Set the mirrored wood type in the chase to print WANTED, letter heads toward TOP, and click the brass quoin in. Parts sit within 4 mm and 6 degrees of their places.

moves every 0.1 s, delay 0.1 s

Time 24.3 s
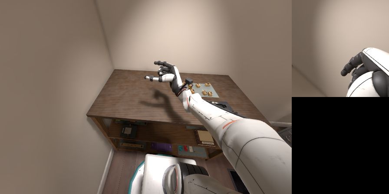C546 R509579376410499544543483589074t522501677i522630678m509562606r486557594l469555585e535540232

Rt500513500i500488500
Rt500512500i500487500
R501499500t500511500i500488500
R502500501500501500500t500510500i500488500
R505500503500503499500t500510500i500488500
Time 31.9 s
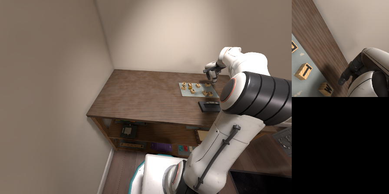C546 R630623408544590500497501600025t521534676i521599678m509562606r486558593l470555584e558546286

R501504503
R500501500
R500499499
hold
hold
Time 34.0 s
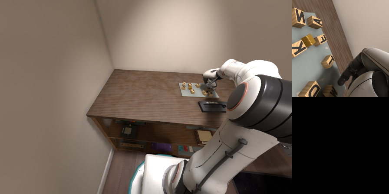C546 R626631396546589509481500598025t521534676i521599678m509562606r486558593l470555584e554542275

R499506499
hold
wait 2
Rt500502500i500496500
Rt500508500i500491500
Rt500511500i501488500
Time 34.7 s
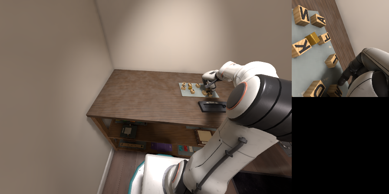C546 R626632396545589509481500598023t522536676i522597678m509562605r486558593l470555584e554542276

Rt500510500i501489500
Rt500508500i500494500
Rt500502500i500499500
Rt500501499i500495498m500500499
Rt500505498i501490497m500500496r500500497l500501497
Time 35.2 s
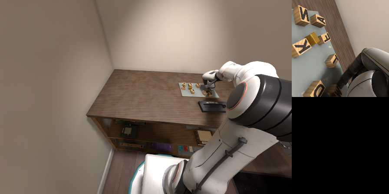C546 R626632396545589509481500598007t521546677i522587679m509562605r486558593l470555584e554542276

Rt501511497i502487496m500499495r500500496l500500496
Ri502489497m500500495r500500496l501500496
Rt502513497i502489497m500500495r500500496l501501496
Rm500500496r500500496
R500498499t501512497m500500496r500501496l500501497
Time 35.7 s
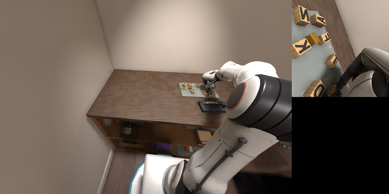C546 R626632396545589509481500598006t521546676i523584678m509562598r486557588l470557579e554542276

R500495500m500500496r499501496l500501497
R500490500m500500496r499501496l500501497
R499484499500501500500m500500496r499501496l500501497
R499480500500504500500m500501496r500501497l500501497
R499484501500510500500
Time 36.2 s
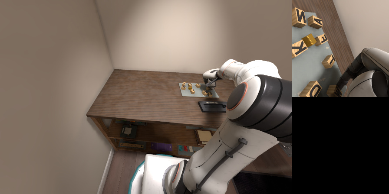C546 R626628396546589508482500598006t521546676i523584678m509562592r486559581l469559574e553541275

R498492502500515499500m500501498r500502498
R498496502500517499500
R498497502500518499500
R498498502500518499500
R498499503500519499500
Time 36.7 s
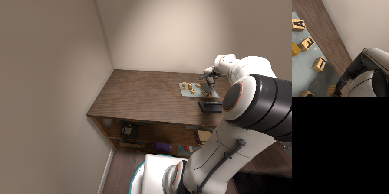C546 R625624396545589495511500599007t521546676i523584678m509564589r486560579l469559572e551542277

R498499503500519499500
R499499503499519498500
R499501502499519498500
R499505502500518499500
R499512501500513499500
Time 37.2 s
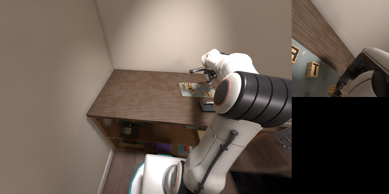C546 R624625397541589479545500589007t521546676i523584678m509564589r486560579l469559572e551545285

R499518500499507499500
R499518499
R500512499
R500505499
hold
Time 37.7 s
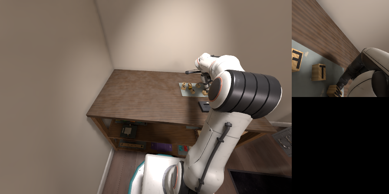C546 R624633397539589475554500584007t521546676i523584678m509564589r486560579l469559572e552546289

hold
Rt501507498i500493498
Rt500501500i500499500
Rt500499500i500501500
Rt500499500i500501500
Rt500498500i500502500
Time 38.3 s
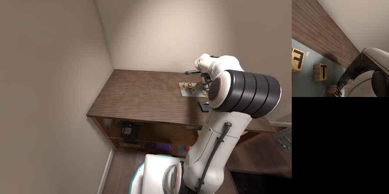C546 R624633397539589475553500585010t521544677i522586678m509564589r486560579l469559572e552546289

Rt500498500i500503500
Rt500493500i499509500m500498504r500499502l501498503
Rt500492500i499511500m500497506r500499505l500499505
Rt500495500m500499510r500496507l501496506
Rt501498500m500500506r500498509l501498507
Rm500500504l501499506
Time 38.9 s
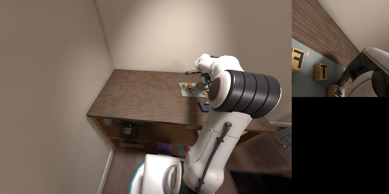C546 R624633397539589475553500585022t521536677i522598678m509561598r486557586l469556578e552546289

Rm499500503r500501505
Rm499500503r500500503l500500502
Rm500500503l500500502
R500498499m500500503
R500496499m500501503r500500501
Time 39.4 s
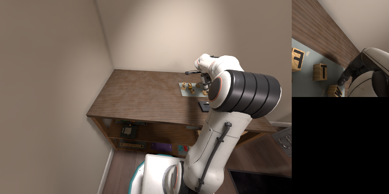C546 R624633397539589475553500585023t521535677i522598679m509561603r486557593l469555584e552546289

R500494499
R500493499m500501502
R500490499
R500484499500498500500
R499481499500494500500
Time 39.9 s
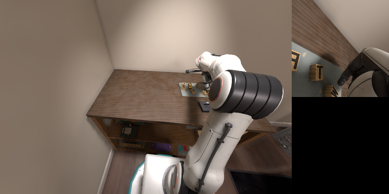C546 R624627397540588476551500586024t522535677i522598679m509562606r486557594l469556585e551545287

R499486498500488500500
R499492497500484501500
R499496497501482501500
R499498496501481501500
R499499496501481501500
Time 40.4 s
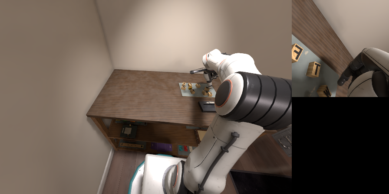C546 R623624397545588488525501597024t522535677i522598679m509562606r486557594l469556585e551542279

R499499497501482502500
R499500497500482502500
R500500496500482501500
R500500496501482501500
R500499497501482502500
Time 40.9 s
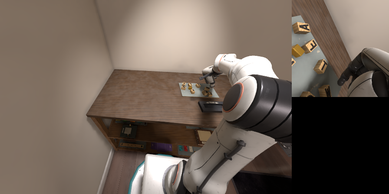C546 R623624396546589503491501600024t522535677i522598679m509562606r486557594l469556585e551541274

R500499498500482502500
R501500497500482502500
R501500497501481502500
R500499498501481502500
R500499498500482501500
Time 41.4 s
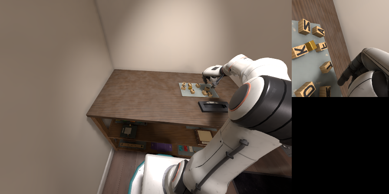C546 R623623396541589519457500591024t522535677i522598679m509562606r486557594l469556585e555542275

R500500498500482501500
R500501497500481502500
R501500497499481502500
R502501498499482501500
R501501498499482501500
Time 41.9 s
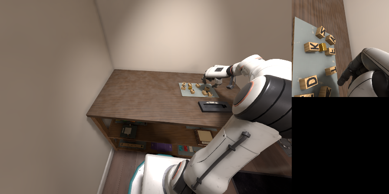C546 R623623396532589532429501570024t522535677i522598679m509562606r486557594l469556585e562545279

R500501498499484502500
R500500498500487502500
R500501498500492501500
R500501499499495500500
hold
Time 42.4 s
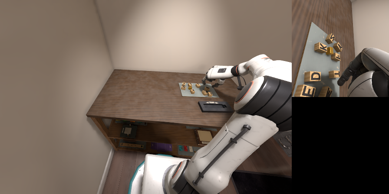C546 R623624396524589538416500554024t522535677i522598679m509562606r486557594l469556585e568548284

hold
R500499499
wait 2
R500501498
R501504498500499500500
R502508498500498501500
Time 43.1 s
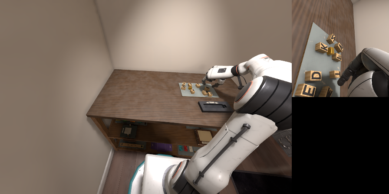C546 R623625396524590537415500553024t522535677i522598679m509562606r486557594l469556585e569549284

R502510498500498501500
R501511498
R499511498
R499509499
R499504499
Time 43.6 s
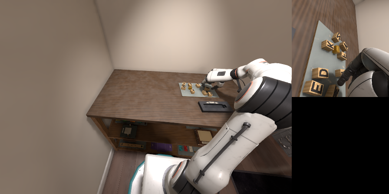C546 R623631395522590538414500552024t522535677i522598679m509562606r486557594l469556585e570550285

R499501499
hold
hold
Rt500504500i500494500
R500499500t500505500i500493500
Rt500505500i500493500
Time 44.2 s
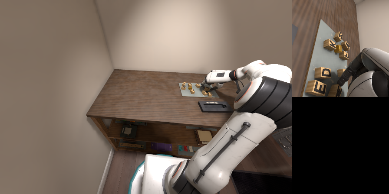C546 R624632396522590538414500552018t522539677i522594679m509562606r486557594l469556585e571550286

R499499500t500504500
Rt500503499i500495498m500500499r500500499
R499498499t500507498i501491497m500500496r500501497l501500497
R499493499t501512497i502487496m500499495r500500496l501501496
R500486498t501513497m500500495r500500496
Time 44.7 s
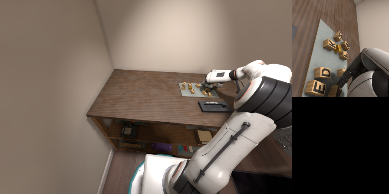C546 R623631396522590538414500552015t522540677i522590678m509562602r486558591l470556582e570550285

R500478493501504500500m500500495r500500496l501501496
R501474487501509501500m500500496r500500496
R501478480501513501500m500500496r500501496l501501497
R502487475501516502500m500500496r499501496l500501497
R502495472502518502500m500500496r499501496l500501497
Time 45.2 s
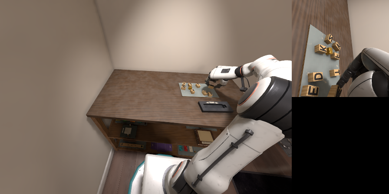C546 R624621388527590535425497567015t522540676i522590678m509562595r486558585l470558577e563544276

R502497472502519502500m500500496r499501496l500501497
R502499472501519501500m500501496r500501497l500501497
R502499472501519501500
R501499473502518501500m500502498r500502498
R502499473502518501500
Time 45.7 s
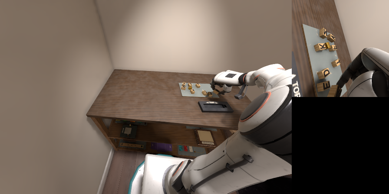C546 R626620373535590527454491588016t522540676i522590678m510563590r486559580l469559573e549538261

R502499473502519501500
R502499473502519500500
R502500473502518500500
R502501474502518500500
R502503477502517499500
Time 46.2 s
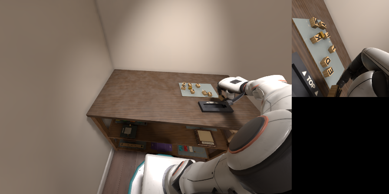C546 R628621358541589518487486598016t522540676i522590678m510564589r486560580l469559573e535538249

R501505480501514499500
R501508486500509499500
R501509492499505500500
R500506497499502500500
hold
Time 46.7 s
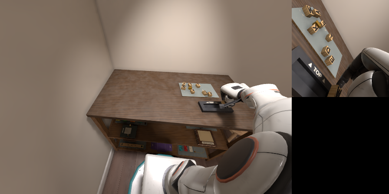C546 R628624351543589513503484599016t522540676i522590678m510564589r486560580l469559573e530538245

hold
hold
hold
R500500501
hold
hold
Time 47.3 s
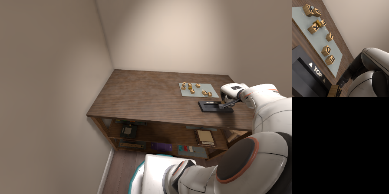C546 R628624351544589513503484599016t522540676i522590678m510564589r486560580l469559573e531538245

R500500500
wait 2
R499504501500501500500
R499508503
R500508502501500500500
R501505500502500500500
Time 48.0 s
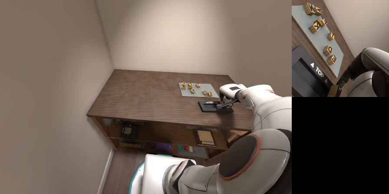C546 R628627352544589513504484599016t522540676i522590678m510564589r486560580l469559573e532538246

R501504498502500499500
R500505499
R500504498499500500500
R501502498497500501500
R501501500493500501500
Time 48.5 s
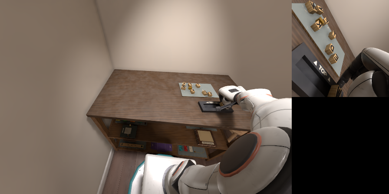C546 R629629351544589512504485599016t521540676i522590678m510564589r486560580l469559573e532538247

R500502503490500500500
R501502504489500500500
R501502504492500500500
R501502503495500500500
hold
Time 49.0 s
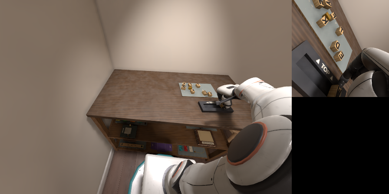C546 R629630352543590498504500600016t522540676i522590678m510564589r486560580l469559573e537537250

hold
R500502500501500500500
hold
Rt501513497i501490498r499501499
hold
Rt501508498i501493498r500501500
Rt500502500i500499500r501500500
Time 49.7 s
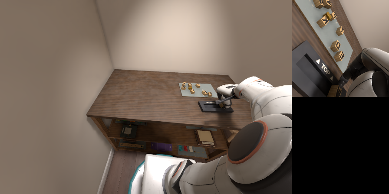C546 R629630352543590498504500600016t522540676i522590678m510564589r486561580l469559573e537537250

Rt500499500i500501500
Rt500499500i500502500
Rt500498500i500502500
Rt500498500i500503500
Rt500497500i500504500
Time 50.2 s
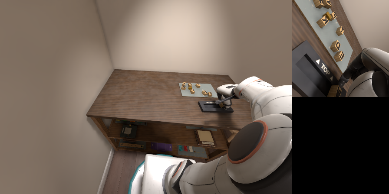C546 R629630352543590498504500600020t521537677i522591678m510564589r487561580l469559573e537537250

Ri500505500
Rt501497500
hold
Ri500502501
hold
R500500499
R500499499t501500500
R500497500i501502500
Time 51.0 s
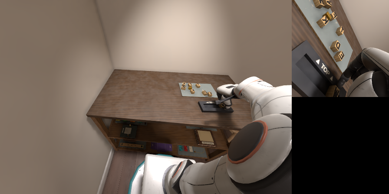C546 R629630352543590498504500600025t522534676i522595678m510564589r487561580l469559573e537537250

R500492500t500501500
R498487501500499500500t499502500i499500500m500498506r500497504l501498503
R493482507500495500500i499500500m500497510r500495505l501496505
R487481515500491500500m499498511r499498508l501498507
R480486524500487500500m499498506r499500506l500499504
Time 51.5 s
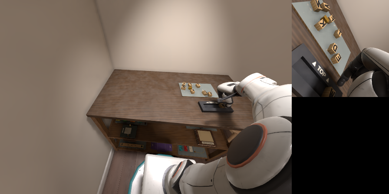C546 R627624355544590501499500600022t522536676i522597678m510561597r487557584l470556577e536537249

R475494528500484500500m500499504r500500504l500500503
R473498530501482500500m500500503r500500503l500500502
R473500531501481501500m500501503r500500503l501500502
R473500531501481501500r500500503l501500503
R474500531501482501500m500501502r500500503
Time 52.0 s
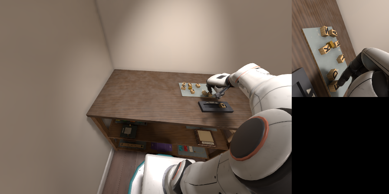C546 R614621371542590513468501595022t522536676i522597678m509561604r486557591l470556582e541537255

R474500530501482501500l500500502
R474500531501482501500
R474500530501482501500
R474500530501482501500
R474500531501482501500
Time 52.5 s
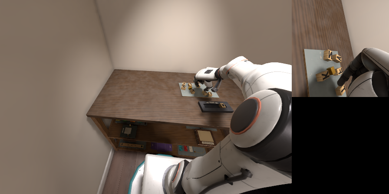C546 R599621389536590526439501579022t522536676i522597678m509561605r486557594l470556584e547539265

R474500532501482501500
R475500531501482501500
R476501529501483501500
R478503526501485501500
R482504521501488501500
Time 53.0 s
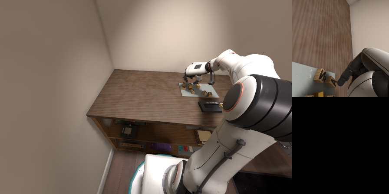C546 R585622406525590536417501555022t522536676i522597678m509561605r486557594l470556584e553543280

R488506513501492501500
R495506506501496501500
R499503502501498501500
R500500500
hold
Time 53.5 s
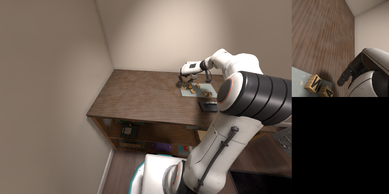C546 R581624412520590539411500546022t522536676i522597678m509561605r486557594l470556584e555545285

hold
R500499499
hold
R500498498
hold
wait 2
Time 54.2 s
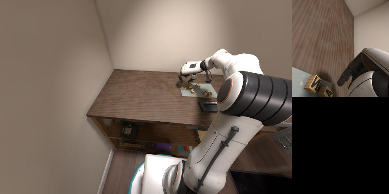C546 R581624411520590540411500546022t522536676i522597678m509561605r486557594l470556584e555545284

R499501498
R498504497500499500500
R496507497
R496511497500498500500
R497513497
R499512498
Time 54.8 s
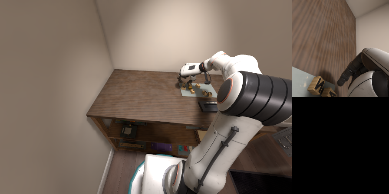C546 R579628410519590540410500544022t522536676i522597678m509561605r486557594l470556584e555545285

R500509499
R500505499
R500502499
hold
hold
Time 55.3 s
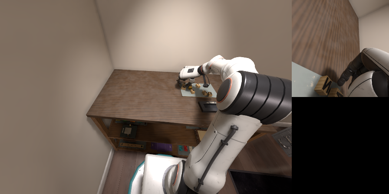C546 R579632410519590540410500544022t522536676i522597678m509561605r486557594l470556584e555545285

hold
Rt500505500i500495500
Rt500511500i500489500
Rt500511500i501488500
Rt500501500i500498500
Rt500505499i500495499m500500498r500500498l500500499
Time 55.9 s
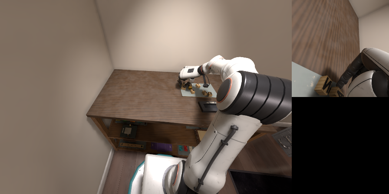C546 R579632410519590540410500544008t522545677i522587678m509561605r486557594l470556584e555545285

Rt501509497i501491497m500499495r500500496l501500496
Rt501513497i502488497r500500496l501501496
Rt501511497i502489497m500500495r500500496l501501496
Rm500500495r500500496l501501496
Rt501511497m500500496r500500496
